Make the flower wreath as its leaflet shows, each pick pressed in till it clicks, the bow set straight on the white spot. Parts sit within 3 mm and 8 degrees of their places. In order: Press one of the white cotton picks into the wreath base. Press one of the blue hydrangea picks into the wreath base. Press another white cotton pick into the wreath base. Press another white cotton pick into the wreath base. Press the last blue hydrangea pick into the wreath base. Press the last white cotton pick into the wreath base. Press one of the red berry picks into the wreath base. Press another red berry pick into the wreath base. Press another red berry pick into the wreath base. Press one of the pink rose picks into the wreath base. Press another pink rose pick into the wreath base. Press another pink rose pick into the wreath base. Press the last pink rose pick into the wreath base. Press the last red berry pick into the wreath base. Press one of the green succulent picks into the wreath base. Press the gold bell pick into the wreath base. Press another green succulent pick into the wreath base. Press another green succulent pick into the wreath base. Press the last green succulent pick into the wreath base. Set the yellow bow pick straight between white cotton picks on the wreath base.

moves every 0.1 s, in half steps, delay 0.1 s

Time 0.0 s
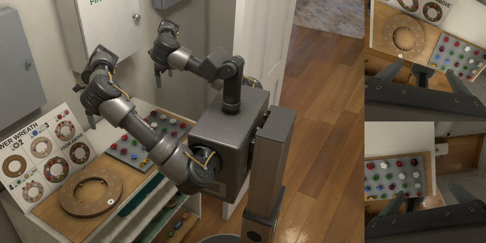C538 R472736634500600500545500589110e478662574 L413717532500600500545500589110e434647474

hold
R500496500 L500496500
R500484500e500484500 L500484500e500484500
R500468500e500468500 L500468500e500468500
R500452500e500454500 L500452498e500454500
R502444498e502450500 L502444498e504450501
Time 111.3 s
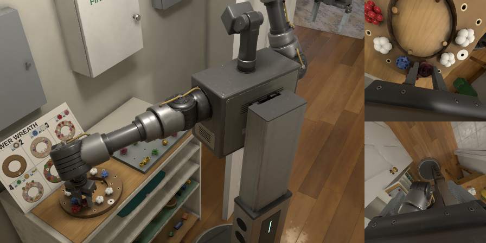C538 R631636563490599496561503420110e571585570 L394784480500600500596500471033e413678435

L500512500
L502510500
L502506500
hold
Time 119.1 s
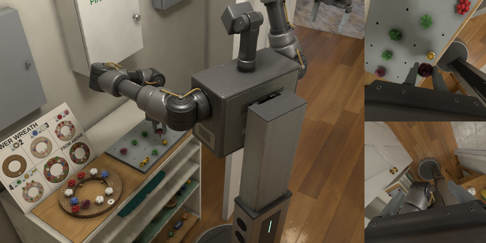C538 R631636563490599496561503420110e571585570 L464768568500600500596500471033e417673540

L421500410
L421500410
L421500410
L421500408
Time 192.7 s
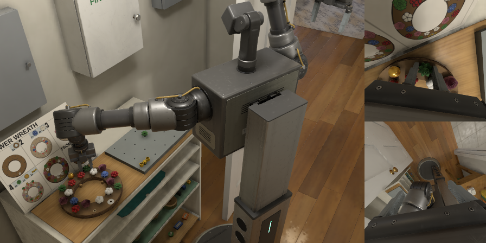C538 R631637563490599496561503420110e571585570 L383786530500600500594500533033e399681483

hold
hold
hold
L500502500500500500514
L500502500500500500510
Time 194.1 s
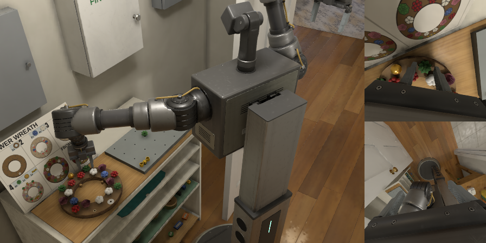C538 R631636563490599496561503420110e571585570 L384782531500600500594500533043e399679482

L564456563
L581476580e501488566
L584490585e504494578
Re500500502 L587498584e507500583
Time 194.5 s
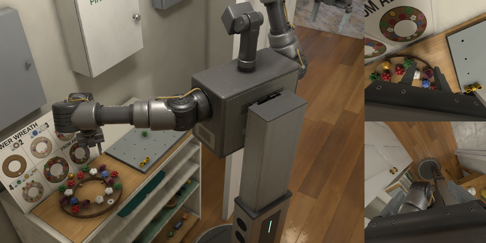C538 R631636563490599496560503420110e571585569 L395772542499600500594501533043e399676488

L587500582e512504586
L587500584e518506592
Re502500502 L587500584e523506593
L587500584e529506594
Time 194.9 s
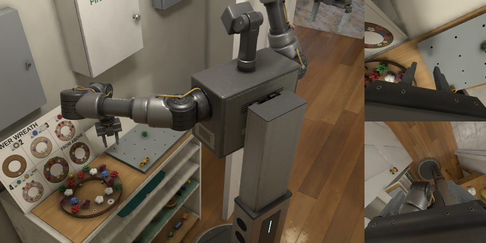C538 R631636563490599496560503420110e571585569 L412772559500600500594501533043e401676506

L587500584e535506595
L585502583e540510592
L587506584e548512594
Re499500496 L578514576e549516586
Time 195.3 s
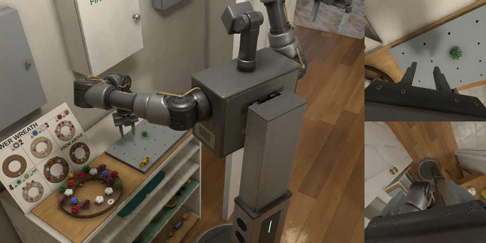C538 R631637564490599496561503420110e571585570 L430772575500600499594500533043e408677525

L568520563e546518571
L548524545e536520551
L529524529
L514520513
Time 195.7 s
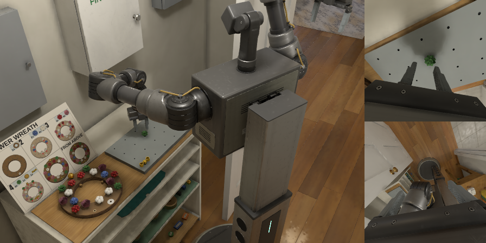C538 R631637564490599496560503420110e571585570 L443776588500600499594500533043e417681541

hold
hold
hold
hold
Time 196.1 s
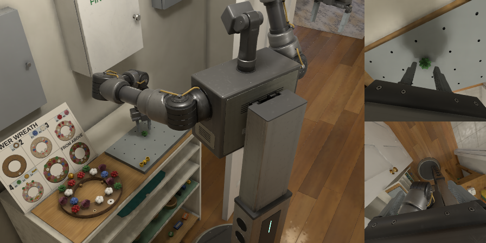C538 R631636563490599496561503420110e571585571 L445779590500600499594500533043e419683543

L500522502
L498542502
L498546500
L498530500
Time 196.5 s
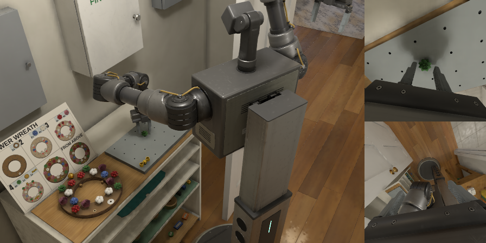C538 R631637563490599496560503420110e571585571 L445782590500600499595500533043e420686543

L500514498
hold
hold
L500500500500500500460
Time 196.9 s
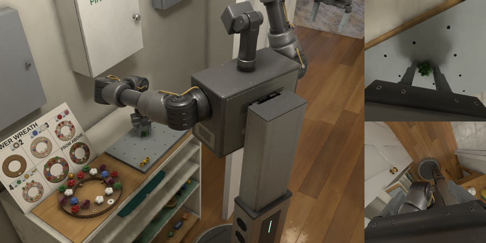C538 R631636563490599496561503420110e571585571 L445786590500600500595500533043e420688543

L500500500500500500460
L500500500500500500460
L500500500500500500460
hold
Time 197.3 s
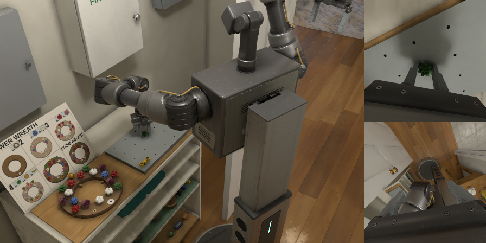C538 R631636563490599496561503420110e571585571 L445786590500600500595500533034e420688543

hold
L500496500
L500482500
L498462498
L495438487
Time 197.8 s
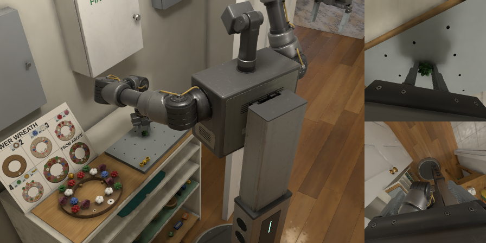C538 R631637563490599496561503420110e571585571 L445785590500600500594500533033e420688543

L492426472e472446470
L481430445e460448449
L471446416e451458424
L462466398e446476407
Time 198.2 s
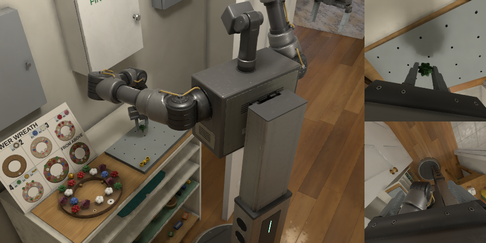C538 R631637564490599496560503420110e571585570 L443772585500600500595500533033e415679537

Re500500502 L460482391e450484398
L460494389e455494394
L460498389e462496390
Re501500504 L461500392e469498387
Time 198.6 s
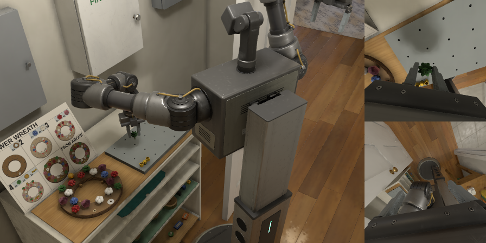C538 R631636563490599496561503420110e571585569 L435767564500600500594500533033e405675517

L461500392e475498384
L461500392e482500380
L460500391e489500375
L460500391e499500371
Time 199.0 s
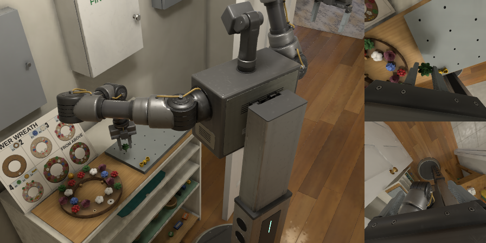C538 R631637563490599496561503420110e571585570 L427767542500600500595500533033e399675494

L460500389e507500369
Re499500496 L462500390
L461500392
L461500392
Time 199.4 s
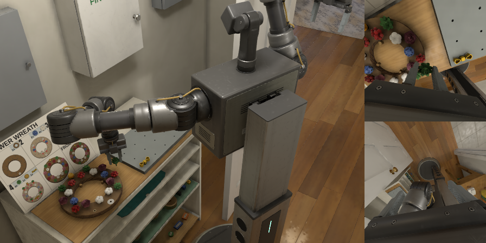C538 R631636563490599496560503420110e571585570 L419767520500600500595500533033e401675468

L461500392
L461502392
L461504392
L461514394
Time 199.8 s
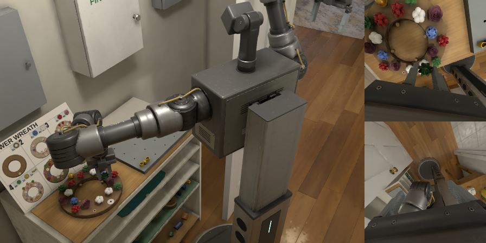C538 R631636563490599496560503420110e571585570 L412767498500600500595500533033e409676443

L464524398
L471538416e545508440
L478544440
L486542468
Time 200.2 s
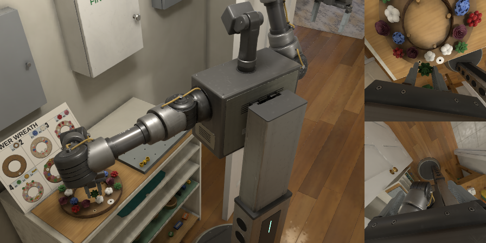C538 R631636563490599496561503420110e571585570 L405772478500600500594500533033e419677426

L495532487
L500518500
hold
hold
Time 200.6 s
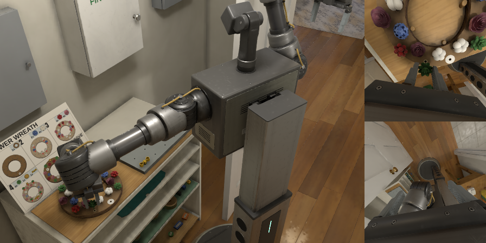C538 R631636563490599496561503420110e571585570 L403779474500600499595500533033e420678425

hold
hold
L500502500
L500506500
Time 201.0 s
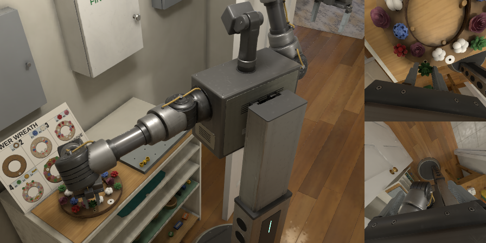C538 R631636563490599496561503420110e571585570 L403779474500600500595500533033e420678426

L500510500
L500512502
L502512500
L502512500
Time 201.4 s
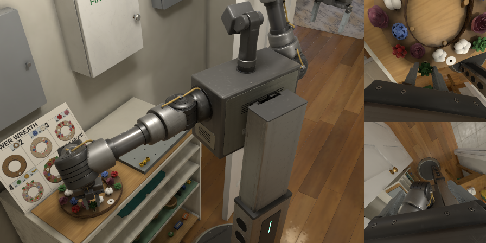C538 R631636563490599496561503420110e571585570 L403781474500600499594500533033e419678426

L500512500
L500512500
L500512500
L500512500
